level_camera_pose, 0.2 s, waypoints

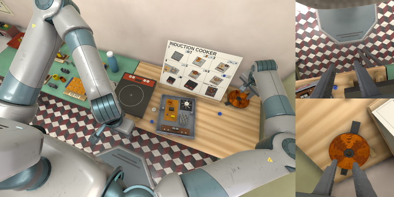R 522 736 425, 27 96 10, -41 2 91, 37. L -131 638 182, 0 100 0, -92 0 40, 45. Base. Camera 828, -3 87 48, 100 3 0
R631684356527596510459502591037 L467660295500600500408500540045 B500500500

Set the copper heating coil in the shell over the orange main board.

R643688363534593514463500593037
